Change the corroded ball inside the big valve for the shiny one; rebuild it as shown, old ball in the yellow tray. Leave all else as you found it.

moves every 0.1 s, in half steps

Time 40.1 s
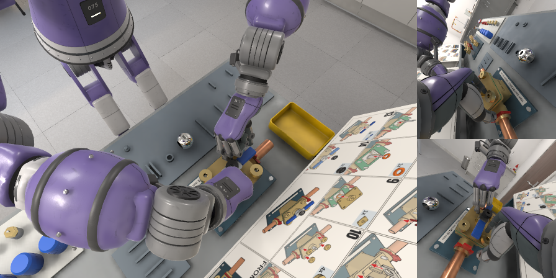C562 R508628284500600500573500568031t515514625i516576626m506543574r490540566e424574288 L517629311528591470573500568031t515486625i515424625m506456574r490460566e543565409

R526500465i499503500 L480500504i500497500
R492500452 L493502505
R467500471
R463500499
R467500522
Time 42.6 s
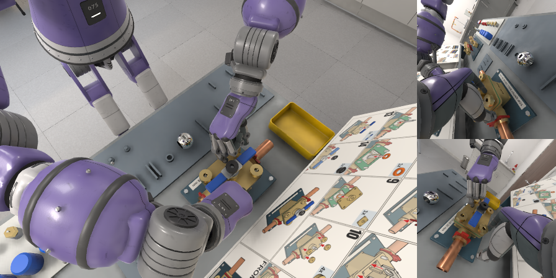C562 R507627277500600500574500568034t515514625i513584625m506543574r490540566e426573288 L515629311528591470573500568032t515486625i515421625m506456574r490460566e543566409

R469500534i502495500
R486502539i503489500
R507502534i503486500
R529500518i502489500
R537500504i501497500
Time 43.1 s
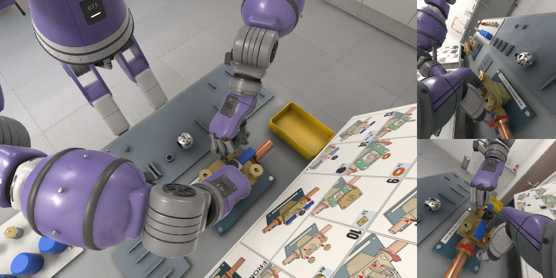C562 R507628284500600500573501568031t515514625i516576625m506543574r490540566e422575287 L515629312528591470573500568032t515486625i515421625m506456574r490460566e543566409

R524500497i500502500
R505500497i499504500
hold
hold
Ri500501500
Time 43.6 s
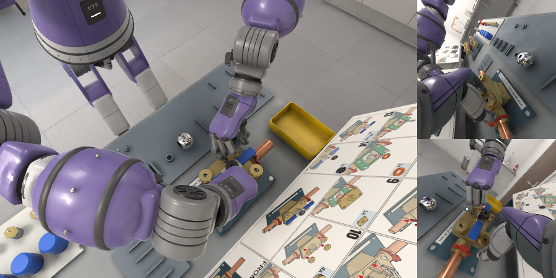C562 R510627284500600500573500568032t515514625i515578625m506543574r490540566e426574289 L515629312528591470573500568032t515486625i515421625m506456574r490460566e543566409

hold
hold
R499504499501526499500t500503500i500497500e474500487 L500500503500522500500t500497500i500503500
R501506499501550499500t500505500i500495500 L502498504500544500500t500495500i500505500
R499504499500560500500t500506500i500495500 L504496501500552500500t500495500i500505500
R499500501500556500500t500505500i500495500 L501498501500550500500t500495500i500505500
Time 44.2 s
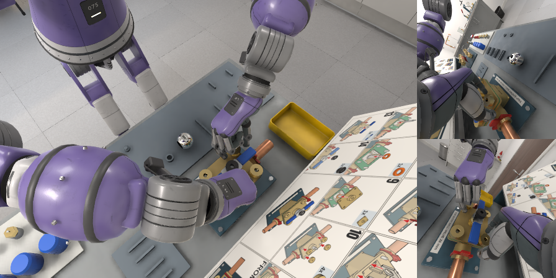C562 R510628284500600500587500549027t515518625i515575625m506543574r490540566e418575286 L515628312521591465585500552028t515483625i515424625m506456574r490460566e543565408

R501500501501534499500t501506499i501494499 L500500500499534501500t501494499i501505499
R501500501501512499500t502523494i503478494m500500497r500500498 Lt502477494i503522494m500500498r500500498
Rt500506499i500495499m500500499r500500499 Lt501493499i501506499m500500499r500500499
Rt499495501i498506502m500500501r500500501 Lt499505501i499495502m500500501r500500501
R500498500500502500500t500498500i499504501r500500501 Lt499503501i499496502r500500501
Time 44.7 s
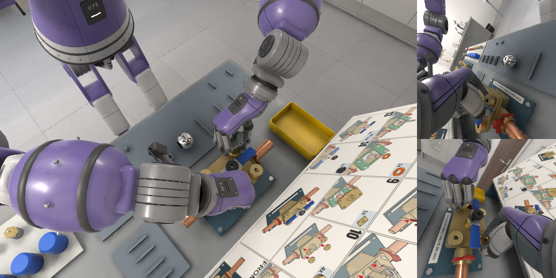C562 R510628284500600500595500530015t515526624i516568625m506543573r490540565e415575285 L515628312514591461594500534015t516474624i516432625m506457573r490460565e543567406

R500500500500508500500t501507499i501494499m500500499r500500499 L500500500501506499500t500494499i500505499m500500499r500500499
R500500500500512500500t501515497i502485497m500500497r500500497 L501500501501514499500t501484496i502515496m500500497r500500497
R500500500500516500500t501516496i501485496m500500497r500500497 L501500501500516500500t500499500i500502500m500500501r500500501
R500500500500512500500t501516496i501486496m500500497r500500497 L500500500500510500500t500498500i500502500m500500501r500500501
R500500497500488500500t502516496m500500497r500500497 L500500500500482500500t501491498i501509498m500500499r500500499e505486507
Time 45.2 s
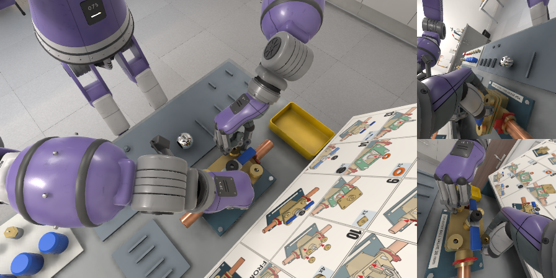C562 R510628284500600500598500520012t515528624i515565625m507543571r490540563e414574285 L515628312511591461597500526014t515473624i515433625m506457574r490460566e542568405

R500500497499462501500m500500497r500500497 L499500499500454500500t501484496i502516496m500500497r500500497
R501498499500452500500m500500497r500500497 L496498499500438500500m500500497r500500497
R500498500500450500500i503485496m500500497r500501497 L494498497500438500500t502485496i502516496m500500497r500500497e505492512
R500498500500452500500 L494498497500440500500t503484496m500500497r500500497e496528513
R500496500500450500500t499515496m500500497r500501498 L494496497500438500500i502515495m500500497r500500497e488560511
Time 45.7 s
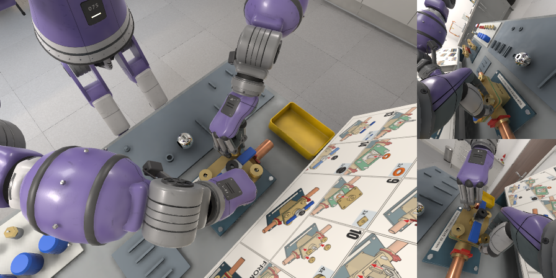C562 R510628284500600500582500557011t517529624i516566625m507543566r490541558e422575287 L515628312528592471573499568012t514472624i516435625m507457569r490460561e543566408

R500496500500440500500 L496496496500424500500t503483495m500500497r500500497
R501496501500436500500 L495494493497418500500
R500494503500456500500m500501499r499501499 L497494494497442500500m500500497r500499498
hold
L499494499499496499500
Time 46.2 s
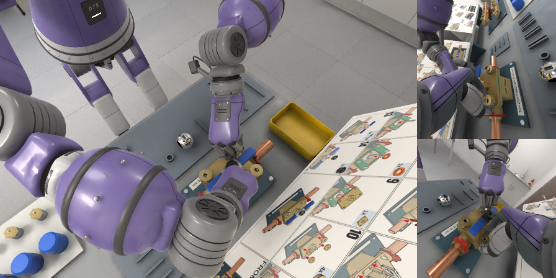C562 R510628284500600501553499585012t516528624i516565625m507544563r489543556e435572293 L515628311538592488530500595012t514472624i516435625m507457564r490459557e540577406

R500496500 Li502514496m500499498r499499499
hold
hold
R500500500499526499500t500512497i501489497 L497500503500534500500t502487496i501510497r500499499
R500502500499550499500t500504499i500496499e433512467 L497502506500568500500t500495499i500503499r501500500
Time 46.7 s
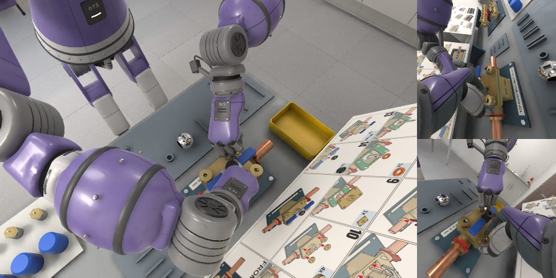C562 R510628284500600500555500583012t516528624i516565625m507544563r489543556e432573291 L515628311538591487532500595012t515472624i516435625m507456563r489458556e540576407

R499502501500558500500t500499500i500501500 L500502506500574500500t499500500i500499500r500501500
R500502500501554501500t500499500i500501500 L502502504500568500500t500501500i501499500r500501501
R500502500501550499500t500499500i500502500 L506502503500566500500t500502500i501498500e506478497
R499504499501550499500t501499500i500502500 L509502502501566501500i500498500
R497502500501548499500t501497500i500504500 L504502504501562501500t500503500i500497500
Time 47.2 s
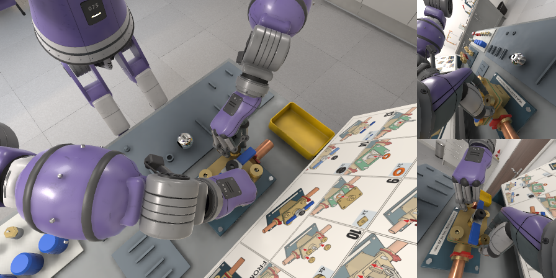C562 R510628284500600500589500546016t515525625i516567625m507544563r489543556e418574285 L515628312523591466583500556016t515475624i516432625m507456563r490458557e543568409

R500500500500530500500t500496500i500502500m500500501r500500501 L500500503499540501500i500498500
Ri500502500m500499505r500499505 Lt500503500m500501502r500500501
Ri499501500m500500506r501497506 Lm500501506r500501505
Rm500500506r501498507 Lt500501500m500500507r500501505
R499500501500502500500t499504500i499498500m500500507r500499506 L500500500501502499500t500496500i499501500m500500509r500501508
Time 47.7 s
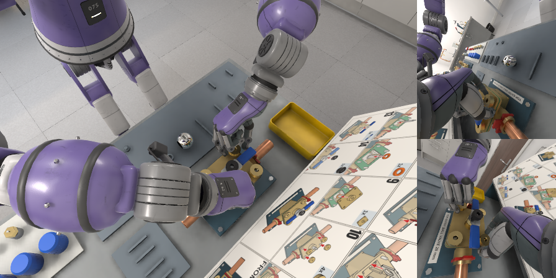C562 R510628284500600500595500530021t515522625i515571625m507544569r490540562e415574285 L515628312514591461594500535020t515478624i516430625m507457568r490459561e542570407

R499500501500508500500t500506500i500496500r500500504 L500500500501508499500t500495500i499503500
R500502500500512500500t500506500i500495500 L500500500500512500500t500495500r500500503
R501502499500514500500t500505500i500495500e493492496 L501500499500514500500t500495500i500504500
R500500500500512500500t500500499i500495500 L500500500500510500500t500496500i500504500
R499498499500488500500t500502499i500499500 L500500500500482500500t500501500i500504500
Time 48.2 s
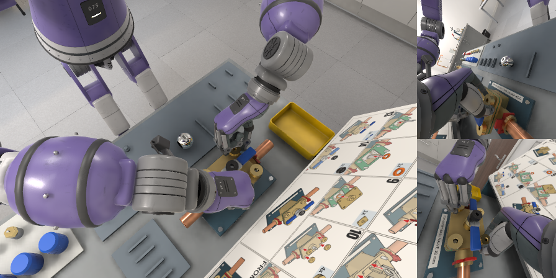C562 R510628284500600500598500521014t515526625i515566626m507544574r490540566e414573284 L515628312511591461596500526013t515473625i515433625m507457574r490460566e542571406

R499498499500460500500t501509498i501493498m500500499r500500499 L499500499500450500500t500496499
R499498499500448500500t501515497i502487496m500500497r500500497 L496500499500434500500t501489497i502509497m500500498r500500498
R500498500500444500500t502517495i503482494 L494498497500432500500t501483495i502516495m500500497r500500497e502502515
R501496501500446500500t501516495m500500497r500500497 L494496497500432500500t502483495i503517495m500500497r500500497e489540512
R501496501500442500500i503482494m500500497r500500497 L493496496500426500500t503483495i502516495m500500497r500500497e479568503
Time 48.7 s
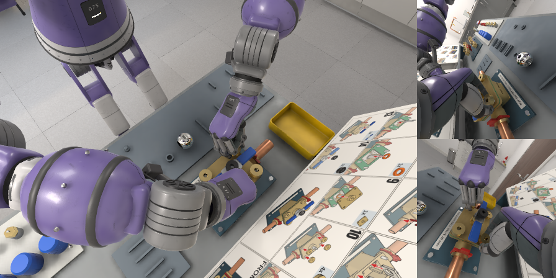C562 R510628284500600500580500560011t516529624i515566625m507544571r490540563e422574287 L515628312530591473570499572011t514471624i515435625m507457571r490460563e542572410

R500494500500434500500m500500497r500500497 L494494495500416500500m500500497r500500497e472572483
R500498500500444500500m500500497r500500497 L497494494499428501500m500500497r500500497e476552476
R500496500500470500500 L498494496497460500500m500500497r500499497
Rt501517495m500500497r500501497
Lt501486496i502513496m500500497r500499497
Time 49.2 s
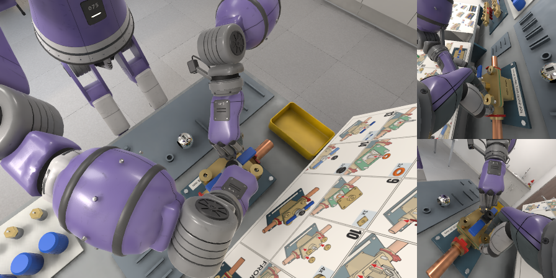C562 R510627284500600501553499585011t515529624i516565625m507544567r490540559e435571292 L515627311539591488530500596011t515471624i515435625m507456567r490459559e538582407

Rm500500497r500501498 Lt501491498i501508498m500500497
R500498500 L500498500t501493499i501506499r500499498
R500494500m500501498r500501499 L500494500m500499499
R500492500499506499500 L500492500500512500500t501492498r500499500
R500492500500516500500 L500494503500534500500
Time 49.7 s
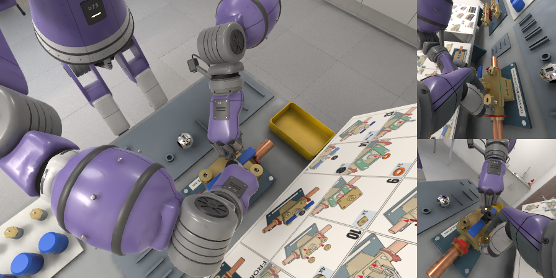C562 R510626284500600501554499584011t515529624i516565625m507544563r490542556e434571292 L514627311539591488531500595012t516472625i515433625m507456564r490458556e538581407

R500494500500524500500 L502494504500548500500
R501494501500526500500 L503494506500550500500i501509498
R496480502500524500500 L504490504500546500500t500491498i501511497
R489458503500520500500 L502484504500540500500t501489497i502512496m500499499
R471452517501514499500 L495484514499528501500t501487496i503514496
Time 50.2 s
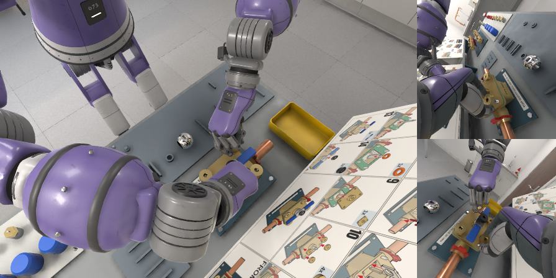C562 R509621284500600500571500570011t515529624i516565625m507545563r490542556e425571287 L515624312530591472568500573012t516471624i515434625m507455563r490457556e542574411

R443464540e418488469 L488494532t500492498i501508498r500499499
R421488561 L480502552501504501500t500493498i501506498
R415504571500500500500 L472508569
R416524578501504501500 L468516584m500501501r500501501
R425534580501512501500 L466522588500500500500t501492498i501508498
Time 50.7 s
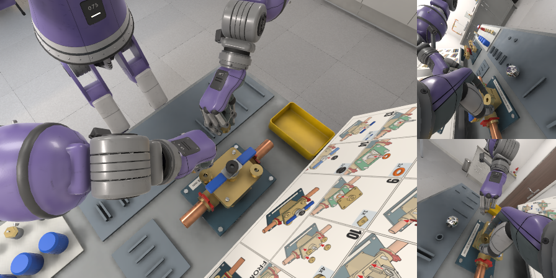C562 R490619300501600500575500567011t515529624i516565625m507545563r490542556e401571282 L509625327528591470573500568013t515471624i515434625m507455563r490457556e542573424

R432542584501516501500e428510502 L468528587t501490498i501510498e492498571
R432546587501518501500 L468536587t501488497i501511497m500500499e490498571
R435546584503516500500 L466540585t501487497i502513497r500499499
R443544575501514499500 L468540584t501485496i502515496
R454546566500512500500 L471542574t501487497i502513497
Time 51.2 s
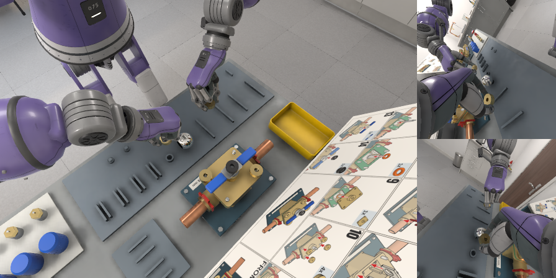C562 R473631321501600500584499555011t515529624i516565625m507545563r490542556e384576284 L500634350528591470573500568011t516471624i515434625m507455563r490457556e539573444

R467550551501506501500 L476544556t501489497i502511497
R475554540 L481546539t501491498i502509498
R479554532 L487544523t500493498i501507498
R484548526t503517495r500501500 L491540513
R492538515 L495530506m499500501r500501501
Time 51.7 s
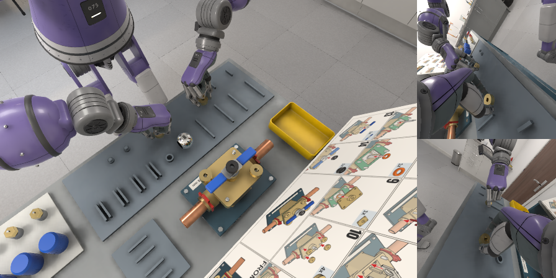C562 R466644332500600501585500552011t515529624i516565625m507545563r490542556e380583287 L496646360528591470573500568012t515471624i515434625m507455563r490456556e535576450

R496528504 L497520500
R499516501 L501512499
R500508500 L500506500
hold
R500500500 L500500500
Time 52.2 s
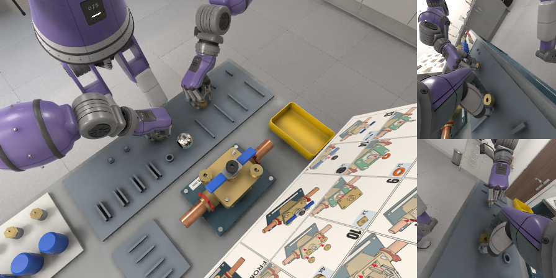C562 R466649333500600501585500552012t516529624i516565625m507545563r490543556e380585289 L495649360528591470573500568012t515471624i515434625m506455563r490457556e535578450

hold
hold
R500498500500496500500t500509498i501491498 L500498500500496500500t500496499i500503499
R500498500500492500500t499500500i500499500 L500498500500492500500t501500500i500501500
R500496500t500499500i500501500 L499496499t500501500i500499500
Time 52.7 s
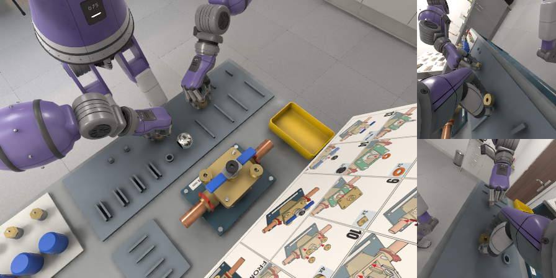C562 R466648333500600501584500555013t516528624i516566625m507545563r490543556e381585288 L495649360528591471571500570013t515472624i515433625m506455563r490457556e534579450

R500492500t500499500i500501500 L499492499t500502500i500499500
R500484500500502500500t500498500i500502500 L500484500500502500500t499502500i500498500
R500476500500504500500t500498500i500502500 L503476500500504500500t500503500i500497500
R501464499t500491500i500508500m500499504r500499504e501480490 L504462496t500509500i500491500m500501504r500501503
R505456491497500497500t500489500i500510500m500498507r500498506 L508450483503500503500t500511500i500490500m500500506r500502506
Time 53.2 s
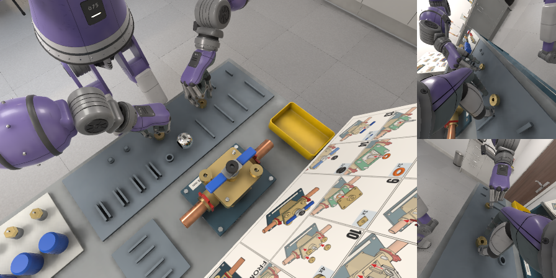C562 R466643333500600500584500554019t516523624i516570626m507544564r490543557e380582287 L496643359528591471572500570020t515477624i515428625m506456564r490458557e535576450

R514458472490494493500i500509500m500498507r500497507 L523448453510500509500i500493500m500500506r500502506
R523462453482490487500t499495500m499500506r500499505 L534450426516502515500m500500506r500501505
R524470452482490487500m499501504r500500504 L534458426516502515500m500501505r500500504e529482423
R519478461487492488500r500500502 L527466441513500512500e521482435
R517482469488494489500m500500502 L523472451511500512500
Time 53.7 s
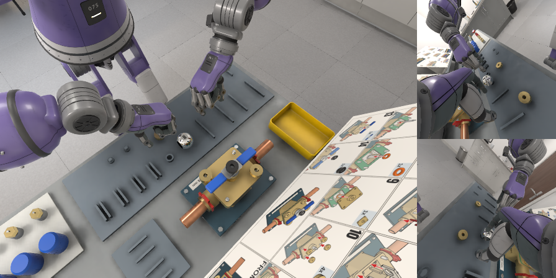C562 R471634323510599489580499560032t515514625i515579626m506544573r490540565e380576285 L502631344519597482572499569032t515485624i515421625m506457574r490460565e542571435

R515482471488496492500 L522474452509500511500
R515484468488494492500 L523474451510500509500
R517484467488494489500 L523474451510500509500
R517484469488494489500 L523474451510500509500
R517484469488494492500 L523474451510500509500
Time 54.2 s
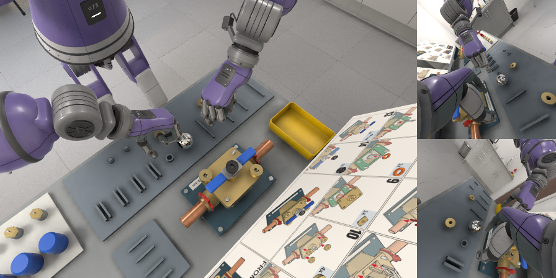C562 R476629314519596479577499564033t515514625i515579626m506543574r490540566e380574284 L508625332509599491573500569032t515485624i515421625m506457574r490459566e543570421

R520484472488494492500 L524476449508500510500
R521486473491494492500 L526478450508502510500
R523488475491496492500 L526480453509502508500
R524488473491496492500 L527480452509500508500
R527488476 L527484452e493488448
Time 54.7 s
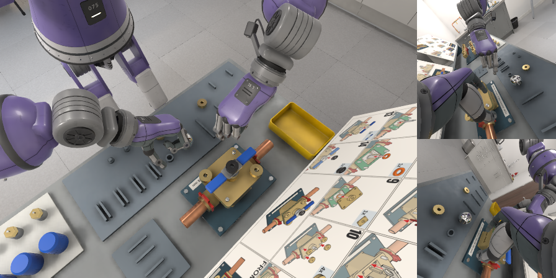C562 R482626306527592471574500568033t515514625i515579626m506543574r490540566e382572283 L514619319500600499573500568032t515485624i515421625m506457574r490459566e542569406

R531490477 L530488452
R533492478 L532492453
R533492478 L533496452
R544490475 L537506441
R555494472e551494495 L538522437
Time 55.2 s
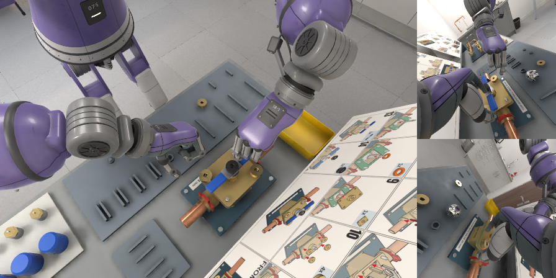C562 R491623300528591471573499568033t515514625i515579626m506543574r490540566e390572282 L523617305500600500573500568032t515485624i515421625m506457574r490459566e538568392

R547506478 L527538455
R529518486 L514544478
R510526495 L505542494
R501528499499500499500 L501536499
R500518500 L499522499
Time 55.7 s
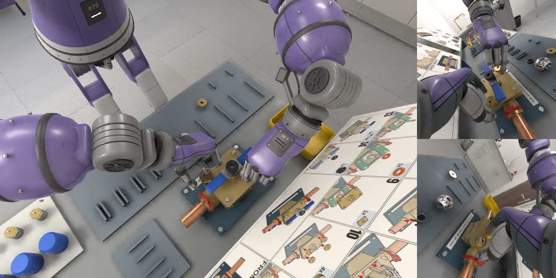C562 R498628297528591471573499568033t515514625i515579626m506543574r490540566e396574282 L527627299500600500573500568032t515485624i515421625m506457574r490459566e533572384

R500506500
hold
hold
hold
hold
R502506486 L498502514
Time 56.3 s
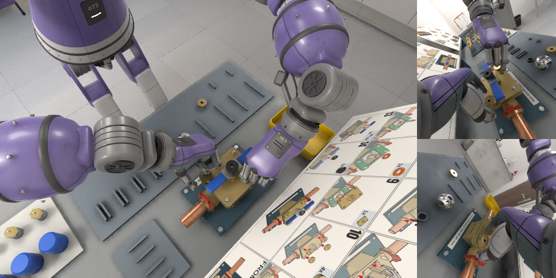C562 R498628296528591470573500568033t515514625i515579626m506543574r490540566e396574282 L526628299500600500573500568032t515485624i515421625m506457574r490459566e533573384

R503508473 L499506528e516498530
R494506471 L507506534
R486502471 L516500530
R477502484 L521500516
R476500500 L524500500
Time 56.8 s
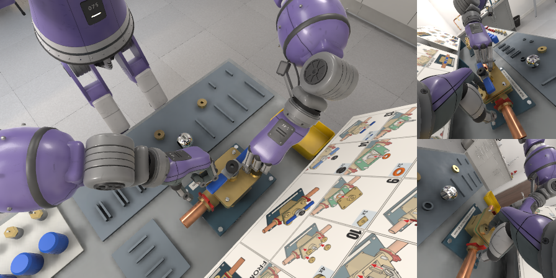C562 R495629290528591470573499568036t515514625i514586625m506543574r490540566e394574282 L529629305499600500573501568035t515485624i516415625m506457574r490459566e536573391

R475500510i500495500 L528500490
R474500514i502490500 L529498486i499508500
R475502513i502485500 L529500486i498513500
R477502511i503481500 L526500486i498518500
R479500508i502479500 L522500490i500520500
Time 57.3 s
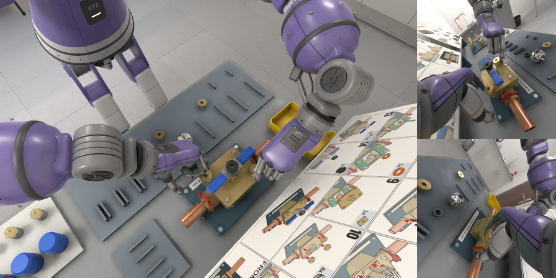C562 R490629294528591471573499568036t515514624i516586625m506543574r490540566e389573282 L534629301500600499573501568035t515486624i513416625m506457574r490459566e534572386

R488500508i501480499 L512500489i502518499
R512500519i500484498 L488500478i502513499
R537502525i500488498 L463500469i501505500
R550500504i499499500 L453500493i500495501
R545498476i499508502 L456500525i500492501e523502543
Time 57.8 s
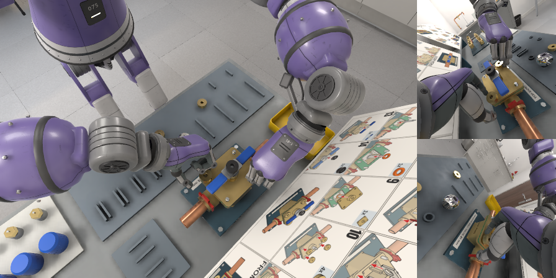C562 R497630297528591471573500568028t515514625i516570624m506543574r490540566e394575283 L528629299500600500573500568029t515485624i515427625m506457574r490459566e532572382

R519498461i499510501 L481500545i500492500
R491500459i499508501 L509500543
R473500476i500504500e476488497 L524500524
R473500497 L526500501
R474502508i501495500 L526500489i499505500
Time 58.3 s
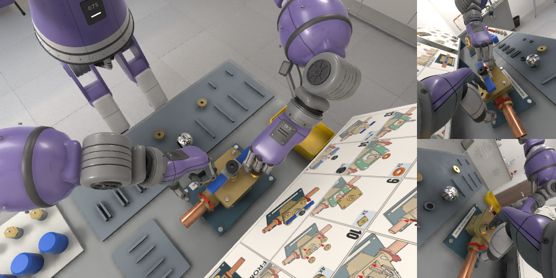C562 R494629291528591470574499568037t515514624i513589625m506543574r490540566e393573282 L530629305499600500574501568036t515485624i517413625m506457574r490459566e536572391

R475502515i502490500 L529500486i498508500
R475502515i503485500 L529500486i498513500
R475502513i503481500 L528500487i498517500
R478502510i502479500 L523500489i499520500
R486502509i502479499 L514500491i501519499
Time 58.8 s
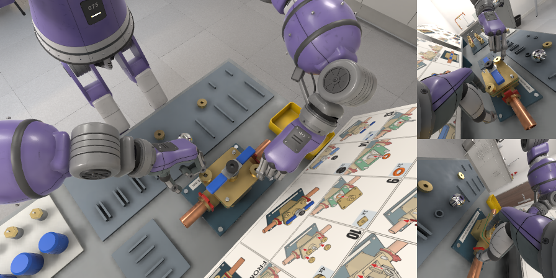C562 R490629295528591471573499568035t515514624i516584625m506543574r490540566e388573282 L535629301500600500573501568033t515486624i513418625m506457574r490459566e533572385

R511502518i501483498 L488500478i502514499
R535502526 L463500469i501505500
R550500507i499503501 L451500491i500495501
R545500476i498510502 L455500524i500492501e522502541
R519498461i498510501 L482500543i500493500e528500552
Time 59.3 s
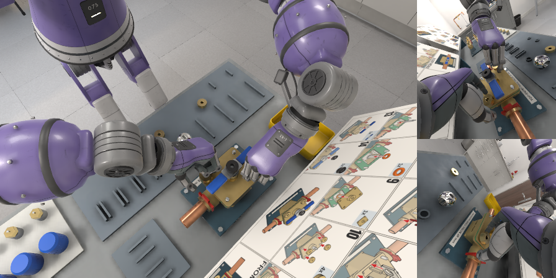C562 R498630294528591471573500568030t515514625i515575625m506543574r490540566e396575282 L526629301500600500573500568030t515485624i515424625m506457574r490459566e534572385

R491498459i499506500 L509500543i500496500e522498544
R475500474 L524500524i500498500e510500519
R473500497 L527498503
R474502508i501495500 L528500490
R475502515i502490500 L529500486i498508500
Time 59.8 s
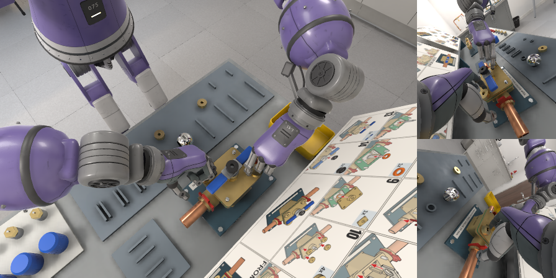C562 R494629291529591470574499568038t515514624i512591625m506543574r490540566e392574282 L531629304499600500574501568038t515485624i517410625m506457574r490459566e536572389

R475502515i503485501 L529500486i498513500
R475502513i504481500 L528500487i498517500
R478502510i503479500 L522500490i500520499
R483504509i502479499 L512500489i502518499
R510502519i501483499 L488500478i502513499
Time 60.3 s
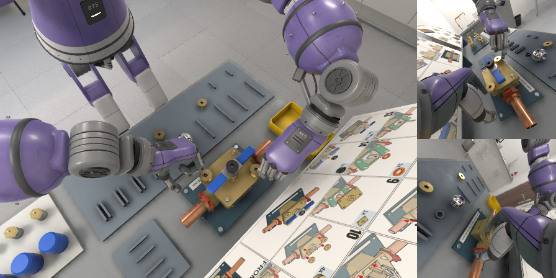C562 R489629295528591470573499568031t515514625i516576625m506543574r490540566e387573283 L535629301500600500573500568029t515486624i515427625m506457574r490459566e533571384

R535502526e541504496 L463500469
R548502506i499498500 L451500491i500497500
R545500476i498508501 L456500525i500493501
R521498459i498510501 L482498543i500492501e525498552
R489498458i499508500 L511500542i500494501
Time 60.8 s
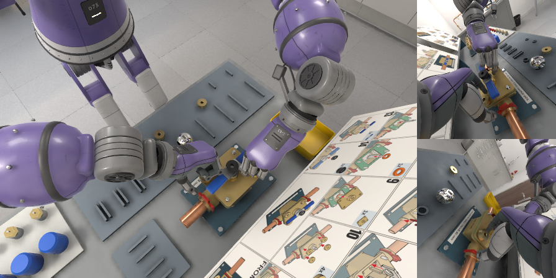C562 R498629292528591470573500568031t515514625i515577626m506543574r490540566e396574282 L527628304500600500573500568031t515485624i515422625m506457574r490459566e535572388

R473500476i500504500 L525500523
R473502497 L526502504
R475502510i501495500 L526500492
R475502515i502490500 L529500486i498508499
R474502517i503485500 L529502486i498513499
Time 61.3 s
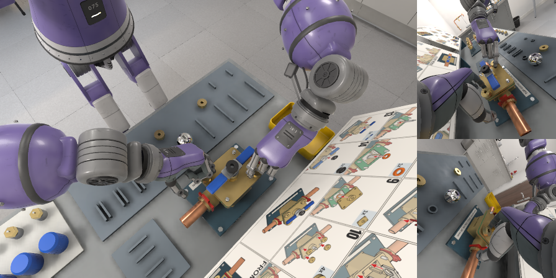C562 R493629292528591470574499568039t515514624i513592625m506543574r490540566e391573282 L532628303499600499574501568038t515486624i515408625m506457574r490459566e535572388

R475502513i504481500 L525500487i498518499
R479502508i503479500 L522500490i500520499
R486502509i502479499 L514500491i502518499
R512502519i500483499 L489502479i502513499
R535502526 L463500469i501503501
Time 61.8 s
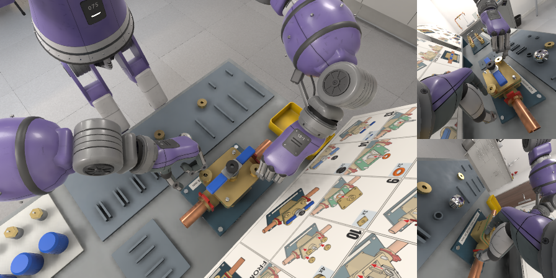C562 R492629297528591470573499568027t515514625i517568624m506543574r490540566e389573282 L533628299500600500573500568027t515485624i515430624m506457574r490459566e533572383

R550500507i499501500 L451500491i500494501
R545498476i499508501 L455500524i500492501e523502540
R518498459i498510501 L482500543i500493501
R488500460i499508501 L511498542
R475500477 L524500521
